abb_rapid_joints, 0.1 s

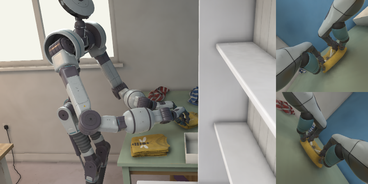R joints 42 32 -48 86 93 -29 -67, 719 -12 828, 37 39 -84, 28 81 51, 0, tips 21 46 154, 29 65 156, 6 64 154. L joints 28 14 -51 101 -46 -90 68, 637 65 830, 37 39 -84, -80 -33 -50, 0, tips 22 -49 154, 30 -70 156, 6 -65 155. Torso joints 550. Base. Camera 907 -1690 1685, -26 90 -35, 96 26 -7
T_ROB_R: MoveAbsJ [41.7,32.1,-48.4,85.8,92.7,-28.9,-66.7], vmax, fine, tool0;
T_ROB_R: g_MoveTo 0.0;
T_ROB_R: Set_thumb [20.7,45.7,153.8];
T_ROB_R: Set_index [29.2,65.4,155.7];
T_ROB_R: Set_middle [6.1,64.4,154.1];
T_ROB_L: MoveAbsJ [27.8,14.1,-50.8,101.0,-46.1,-90.4,67.6], vmax, fine, tool0;
T_ROB_L: g_MoveTo 0.0;
T_ROB_L: Set_thumb [22.0,-48.9,153.7];
T_ROB_L: Set_index [30.3,-69.6,155.6];
T_ROB_L: Set_middle [5.5,-65.2,154.7];
Set_torso [549.6];
Set_base [0.0,0.0,0.0];

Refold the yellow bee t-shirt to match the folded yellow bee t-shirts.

T_ROB_R: MoveAbsJ [42.4,33.6,-48.8,88.4,90.7,-28.9,-62.8], vmax, fine, tool0;
T_ROB_R: g_MoveTo 0.3;
T_ROB_R: Set_thumb [25.1,78.9,140.0];
T_ROB_R: Set_index [28.6,40.3,144.7];
T_ROB_R: Set_middle [6.7,54.9,149.0];
T_ROB_L: MoveAbsJ [28.5,14.3,-51.3,103.3,-45.4,-92.3,66.0], vmax, fine, tool0;
T_ROB_L: Set_thumb [25.7,-81.5,139.1];
T_ROB_L: Set_index [28.9,-47.2,146.1];
T_ROB_L: Set_middle [6.6,-55.1,149.8];
